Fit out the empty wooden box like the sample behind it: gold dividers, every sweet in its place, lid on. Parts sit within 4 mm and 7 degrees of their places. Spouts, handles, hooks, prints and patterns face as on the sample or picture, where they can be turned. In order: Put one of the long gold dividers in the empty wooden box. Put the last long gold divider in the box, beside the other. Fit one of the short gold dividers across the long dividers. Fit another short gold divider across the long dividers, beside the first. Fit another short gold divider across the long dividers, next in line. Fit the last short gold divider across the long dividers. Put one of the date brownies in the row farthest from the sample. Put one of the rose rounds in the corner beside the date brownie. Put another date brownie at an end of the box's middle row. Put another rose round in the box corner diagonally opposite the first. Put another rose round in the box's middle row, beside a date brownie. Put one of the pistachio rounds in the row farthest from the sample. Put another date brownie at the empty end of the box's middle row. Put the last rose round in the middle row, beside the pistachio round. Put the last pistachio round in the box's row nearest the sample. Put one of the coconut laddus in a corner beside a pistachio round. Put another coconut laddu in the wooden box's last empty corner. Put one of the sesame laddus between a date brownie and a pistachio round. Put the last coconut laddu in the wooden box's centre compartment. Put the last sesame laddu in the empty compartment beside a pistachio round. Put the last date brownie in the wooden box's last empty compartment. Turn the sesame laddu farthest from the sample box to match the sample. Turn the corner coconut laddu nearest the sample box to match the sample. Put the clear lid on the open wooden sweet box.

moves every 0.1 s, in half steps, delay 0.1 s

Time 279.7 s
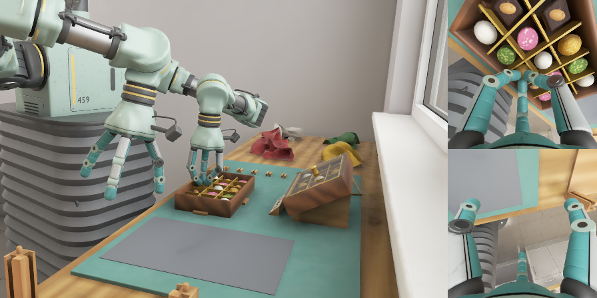C513 R454560430480597487419476447142t500418647i571541647m429541647e402484412 L489583515493600502585507448006t500511646i509494646m490495646e521543575

L498498499500536500500
L498494499
L498490501500510500500
L498476501
L499462502m501500500
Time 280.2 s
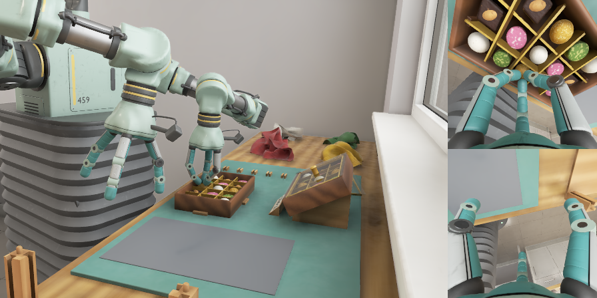C513 R454560430480597487419476447142t500418647i571541647m429541647e402484412 L488582515493600503575507435007t500511646i510494647m490494647e522543574

L498452501
L498452501i499500500
L498462501
L499474502
L499486502
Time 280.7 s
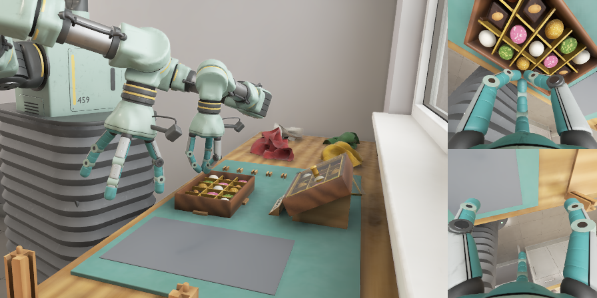C513 R454559430480597487419476447142t500418647i571541647m429541647e402484412 L489574515493600503575507435006t500511646i509494647m491494647e524534572

hold
L498496501
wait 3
L502498491498506499500
L508498479495516497500
L520498454490534495500e495510474
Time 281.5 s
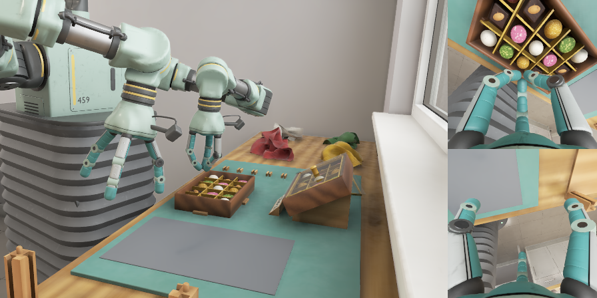C513 R454559430480597487419476447142t500418647i571541647m429541647e402484412 L489573514494600502574506433006t500511646i509494647m491494647e524534571

L533498434487548491500e491512463
L543498412484562488500e488518451
L547498405483570484500e481526443
L543498412485566484500e480528446
L535498427489554484500
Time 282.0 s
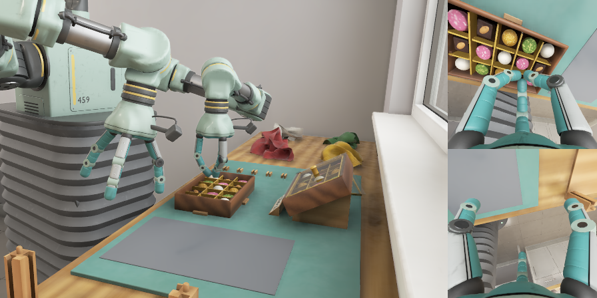C513 R454560430480597487419476447142t500418647i571541647m429541647e402484412 L497573498500600494541494409006t500511646i509494647m491494647e522538561

L523508451493536490500
L514520471494522493500
L507530488497510497500
L503536495
L501534498
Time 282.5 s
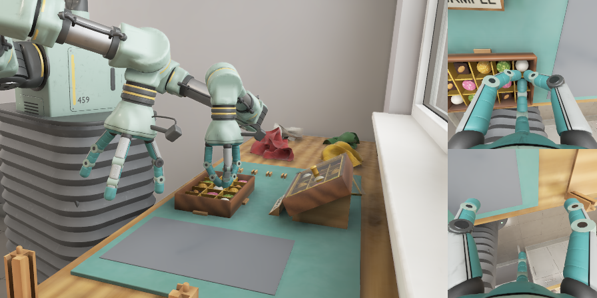C513 R454560430480597487419476447142t500418647i571541647m429541647e402484412 L502577488504599489520488403006t500511646i509494647m491494647e518545557

L499528498
L499520498
L498512501
L498508501
L499504502
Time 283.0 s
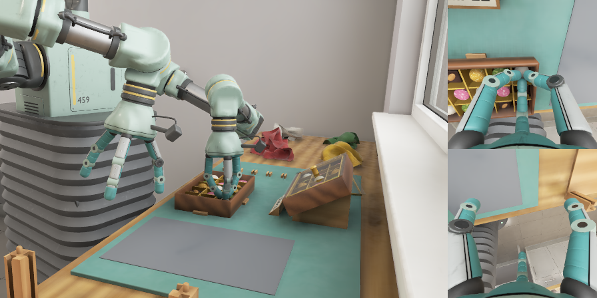C513 R454559430480597487419476447142t500418647i571541647m429541647e402484412 L503583488505599489520488403006t500511646i509494647m491494647e516550558

hold
L499500502
Li501500500
Lm500500499
hold
L498500501500498500500
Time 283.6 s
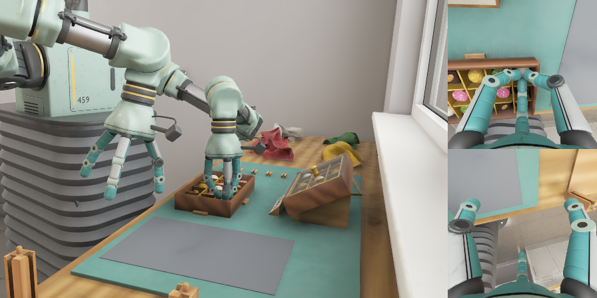C513 R454560430480597487419476447142t500418647i571541647m429541647e402484412 L503583488505599489520488403006t500511646i510495646m491494646e516550558

L498498501500490500500
L496498501500480500500
L496498501500468500500
L496498501500460500500
L494498502500452500500i499499500e504488493
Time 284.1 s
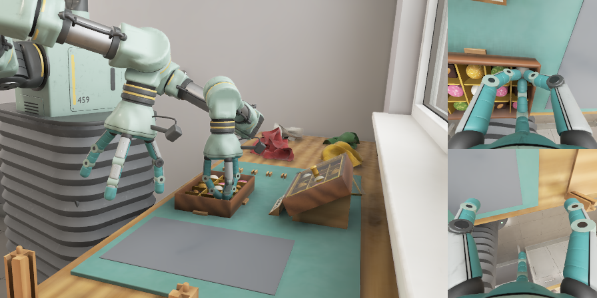C513 R454560430480597487419476447142t500418647i571541647m429541647e402484412 L502583488506599490535488407006t500511646i510495646m491494646e517548557

L494498502500448500500
L494498500500448500500
L496498499500452500500
L496498499500460500500
L496498501500472500500m500500501
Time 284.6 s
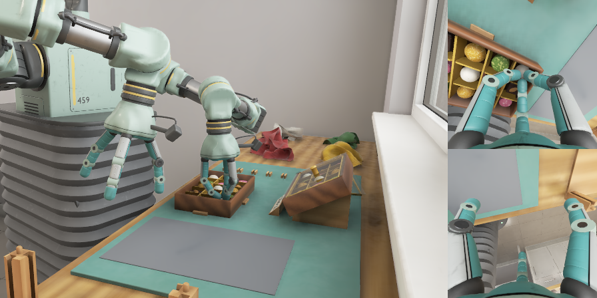C513 R454559430480597487419476447142t500418647i571541647m429541647e402484412 L502583488510599493567488426006t500511646i510495646m491494646e518543555

L498494501500484500500
L499488502
L499474502
L499460502
L499452502
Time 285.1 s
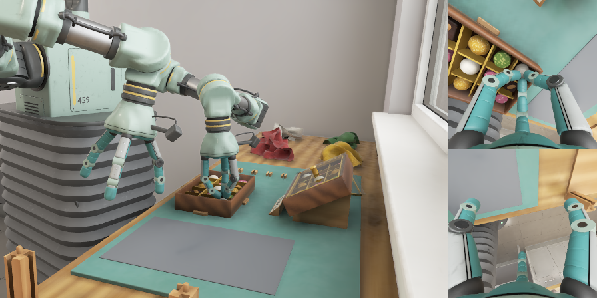C513 R454560430480597487419476447142t500418647i571541647m429541647e402484412 L501580488510599494572488431006t500511646i509494646m491494647e520539555

L499452502e508466493
L499462502e505478494
L498474501
L498486501
hold
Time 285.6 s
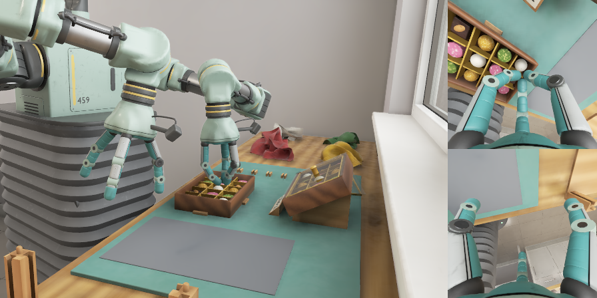C513 R454559430480597487419476447142t500418647i571541647m429541647e402484412 L501573487510599494572488431006t500511646i509494646m491494647e521533554

hold
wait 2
L509490508498496501500t500509500i508496500m493496499
L520482517498492501500t500510500i509495500m491495499
L542482536499484502500t500509500
L561490551499478502500
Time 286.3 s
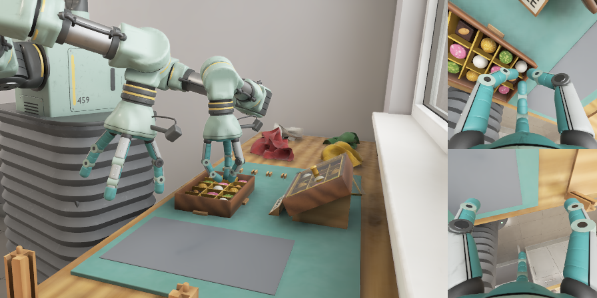C513 R454560430480597487419476447142t500418647i571541647m429541647e402484412 L505571490510599493574488434023t500520646i516490646m484490646e522531557

L584496567499472504500m498499501
L598498577499466504500e514506590
L607498585500464506500e510506591
L607498587500462506500e505506588
L608496585499462504500e502502585
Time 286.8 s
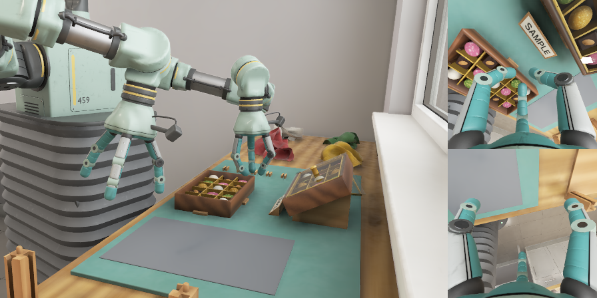C513 R454560430480597487419476447142t500418647i571541647m429541647e402484412 L525571506507600495589491455027t500521646i518489646m482489647e525531577

L608496585499462504500e499500575
L608496585501462504500e498498563
L608498585501462504500
L606498583501462504500
L607498585501462504500
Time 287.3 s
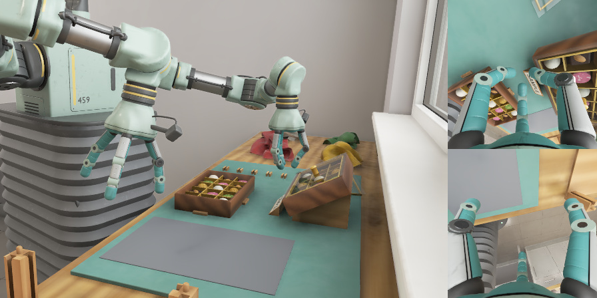C513 R454559430480597487419476447142t500418647i571541647m429541647e402484412 L549571525504600497598495482027t500521646i518489646m482489647e524530592

L607496585501462502500
L608496583501462502500
L608496583501462502500
L605500582503462503500
L600514579503464503500
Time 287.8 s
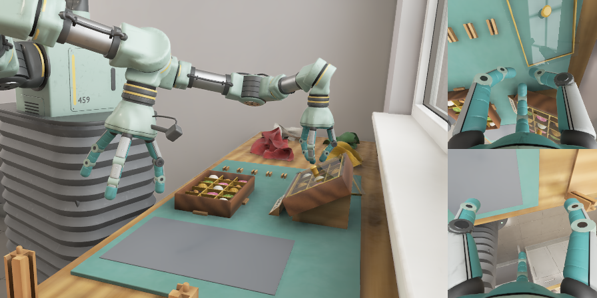C513 R454559430480597487419476447142t500418647i571541647m429541647e402484412 L573571544502600498599498511027t500521646i518489646m482489647e524528595

L590530571502468501500
L571546558502474501500
L553554545502480499500
L533550526502488499500
L516542512501494498500
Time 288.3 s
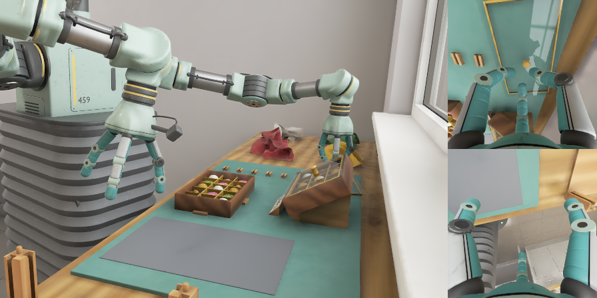C513 R454559430480597487419476447142t500418647i571541647m429541647e402484412 L589581557499600500595501530027t500521646i518489646m482489647e525528588

L503528503
L496516501
L496506499
hold
hold
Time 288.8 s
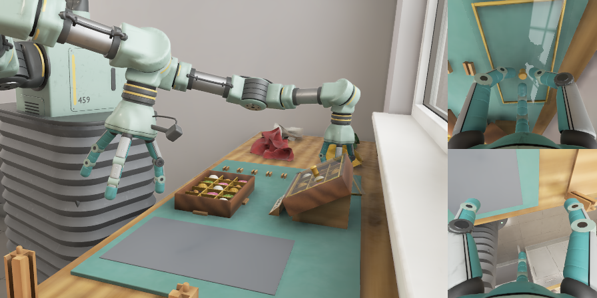C513 R454559430480597487419476447142t500418647i571541647m429541647e402484412 L590585557500600500595500531027t500521646i518489646m482489647e525530587

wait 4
L492494500
hold
L492494500
hold
hold
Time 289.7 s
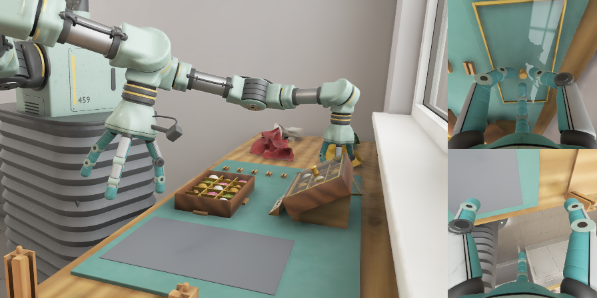C513 R454559430480597487419476447142t500418647i571541647m429541647e402484412 L589585557500600500595500531027t500521646i518489646m482489647e525530588

L496496499
hold
L498498499
L498500499
L498502499
L496504501
L496506501
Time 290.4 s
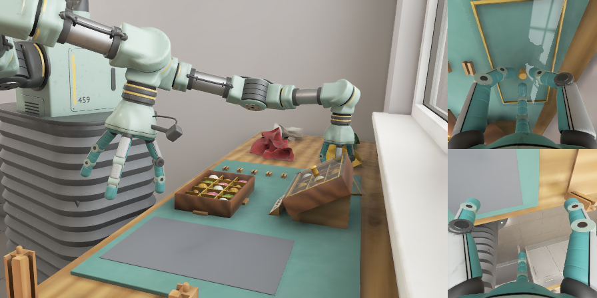C513 R454559430480597487419476447142t500418647i571541647m429541647e402484412 L590586557500600500595500530027t500521646i518489646m482489647e525531587

L496504501
L496504499
L494506500t500498500i498501500m503502500
Lt500495500i496503500m505503500
hold
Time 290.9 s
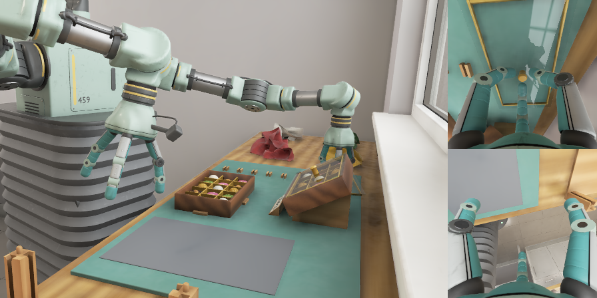C513 R454559430480597487419476447142t500418647i571541647m429541647e402484412 L590588557500600500595500531026t500521646i518489646m482490647e525531587

Lt500495500i496503500m505503500
L496496501t500495500i496503500m505503500
Lt500495500i496502500m505503500
Lt500501500i495502500m505503500
Lt500498499i498501499m503502498
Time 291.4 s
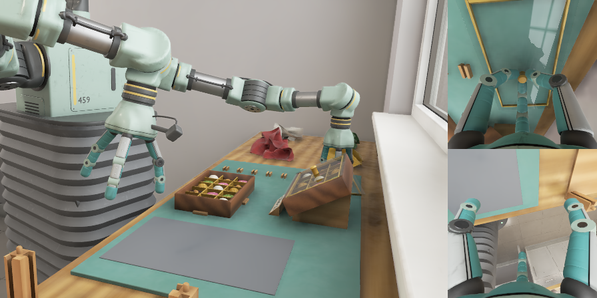C513 R454559430480597487419476447142t500418647i571541647m429541647e402484412 L590588557500600500595500531012t500514647i513493647m489493648e525532587

Lt500495497i494504496m507504495
Lt500490496i490505494m510506493
Lt500490495i489506493m511507493
L496486499t500491496i490506494
L496472499
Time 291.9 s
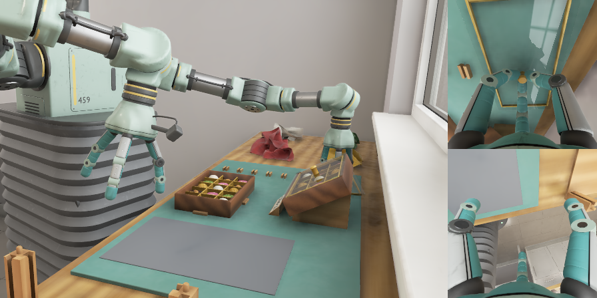C513 R454559430480597487419476447142t500418647i571541647m429541647e402484412 L590588557500600500595500531009t500513646i511494646m490494646e525532587

L496446499
L494420500
L489398497
L477386492
L457382481501502502500
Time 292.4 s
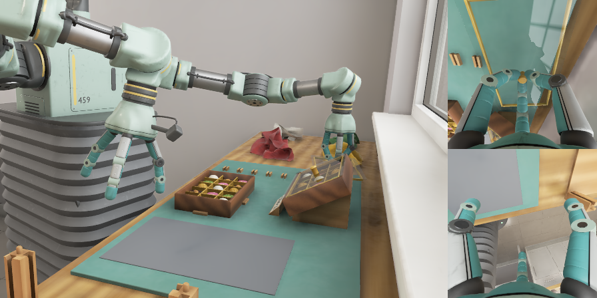C513 R454559430480597487419476447142t500418647i571541647m429541647e402484412 L589572556501600500595500531009t500513646i511494646m490494646e526525589

L435382471
L413396459500504500500
L394416452500506500500
L382446447
L377472444501506502500
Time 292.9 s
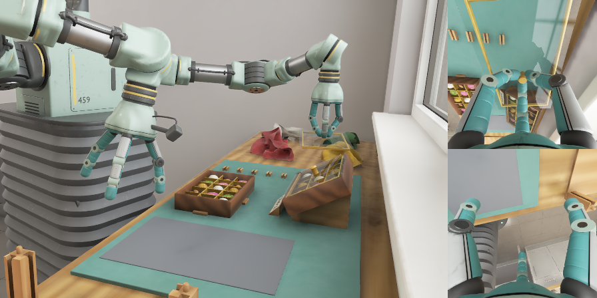C513 R454559430480597487419476447142t500418647i571541647m429541647e402484412 L571552548501600500596499528009t500513646i511494646m490494646e525516598

L377490443501506502500
L377496443499506502500
L377496443499506502500
L377496443499506502500
L377498443501506502500
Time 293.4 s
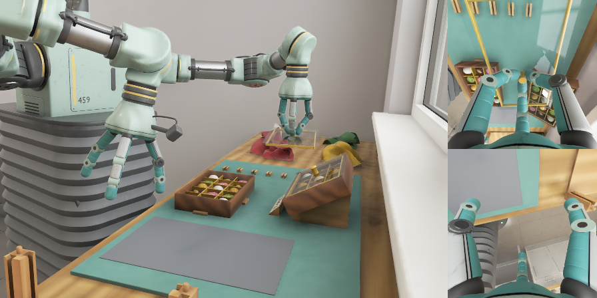C513 R454559430480597487419476447142t500418647i571541647m429541647e402484412 L545551535501600500597499523009t500513646i511494646m490494646e525512600

L377498443501506502500
L377504443501506502500e510496449
L377510443499506502500e508504443
Re504502501 L379532444499506502500e507522433
L382552445500506500500
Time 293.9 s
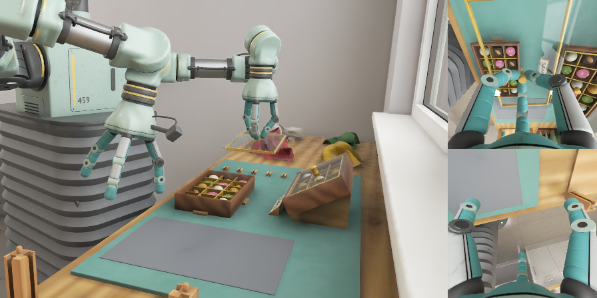C513 R454560430480597487419476447142t500418647i571541647m429541647e402485412 L519553522500600500598500519009t500513646i511494646m490494646e527511590

L392564451500506500500
L403566456500506500500
L423560466
L443554475
L467546487
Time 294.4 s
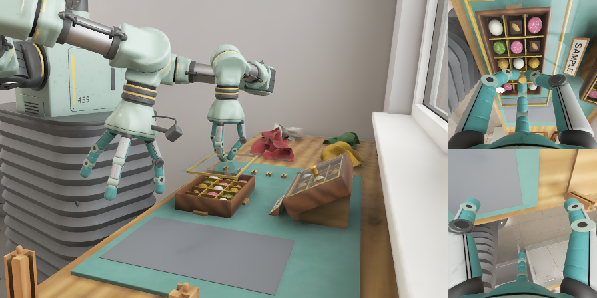C513 R454560430480597487419476447142t500418647i571541647m429541647e402484412 L500568512501600501599499516008t500513646i511494646m490494646e527520576

L484538494
L494532500e493544498
L496524501e496534501
L498516501
L500510500
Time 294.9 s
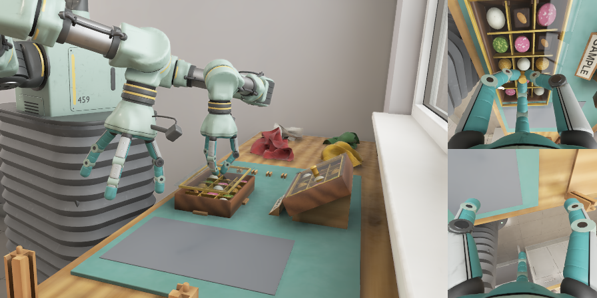C513 R454560430480597487419476447142t500418647i571541647m429541647e402485412 L498575511500600500599500515008t500513646i511494646m490494646e526527574

hold
L499500502
hold
Li491506495m509507494
hold
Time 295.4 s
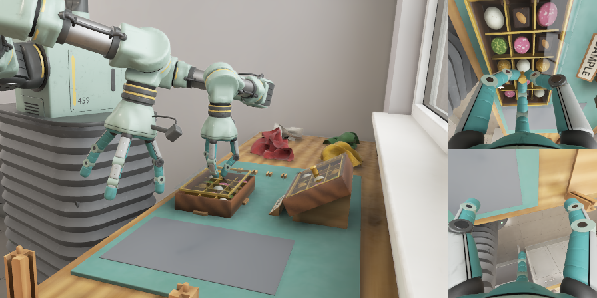C513 R454559430480597487419476447142t500418647i571541647m429541647e402485412 L498576512500600500599500515008t500513646i511494646m490494646e526528575

hold
L498496501
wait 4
L501498502
hold
hold
hold
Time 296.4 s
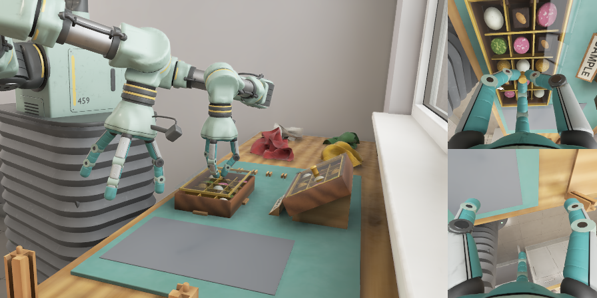C513 R454559430480597487419476447142t500418647i571541647m429541647e402485412 L498576512500600500599500515008t500513646i511494646m490495646e526528575

L499498502498502501500
L499498502496502501500
hold
L499500502
hold
L498502501
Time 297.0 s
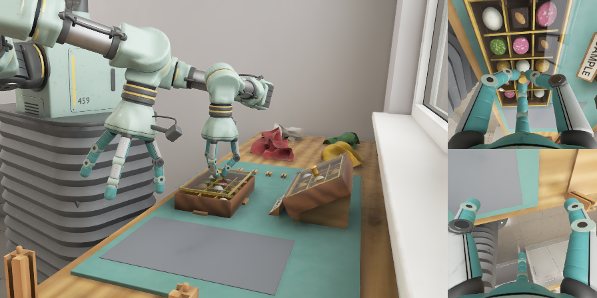C513 R454559430480597487419476447142t500418647i571541647m429541647e402485412 L498577512500600499599500515008t500513646i511494646m490495646e526529576

L498502501
L498502501
hold
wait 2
L496498501
L496498501499500498500
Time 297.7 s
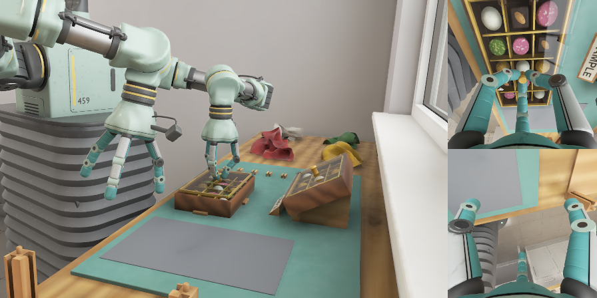C513 R454559430480597487419476447142t500418647i571541647m429541647e402485412 L498578512500600499599500515008t500513646i511494646m490495646e525530576

L496500501t500491496m508507495
hold
L498502501
L498504501
L498504501
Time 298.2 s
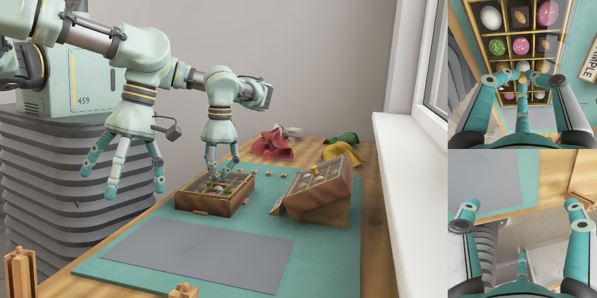C513 R454559430480597487419476447142t500418647i571541647m429541647e402485412 L498579512501600498599500515009t500513646i511494646m490495646e525531576

L498502501
L498500501
hold
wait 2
L499498502
L499500502t500493496i493505496m506505496
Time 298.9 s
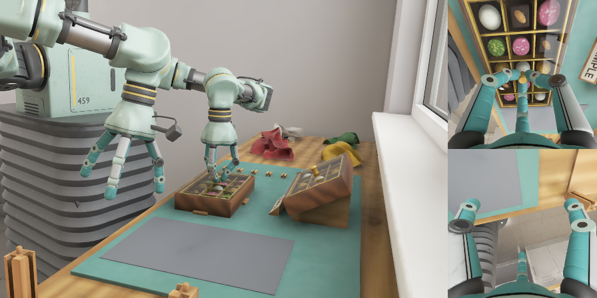C513 R454559430480597487419476447142t500418647i571541647m429541647e402485412 L498579512500600498599500515009t500513646i511494646m490495646e525531576

Lt500498499i498502499m502502499
Lt500501500i501500500m499500500
L498498501t500502500i502499500m498499500
Lt500503500i503498500m497498500
Lt500504500i504498500m496498500
Lt500509500i508495500m491495500
